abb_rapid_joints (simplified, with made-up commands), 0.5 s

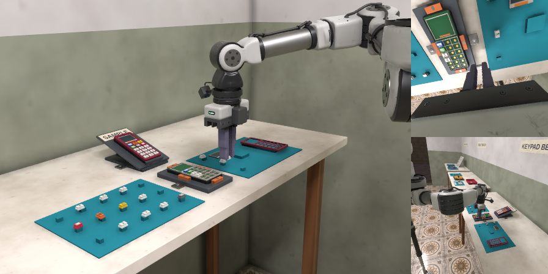R joints 65 103 -93 123 100 -80 57, 645 -24 61, 0 0 -100, 0 -100 0, 12. Torso joints 598. Base. Camera 75 740 386, 61 -74 -29, -77 -64 -1
MoveAbsJ [64.8,103.2,-93.0,122.7,99.6,-80.4,56.8], v10, fine, tool0;
g_MoveTo 12.3;
Set_torso [598.1];
Set_base [0.0,0.0,0.0];

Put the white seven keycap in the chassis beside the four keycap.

MoveAbsJ [52.3,102.4,-95.7,119.8,98.2,-79.4,66.1], v200, fine, tool0;
g_MoveTo 10.3;
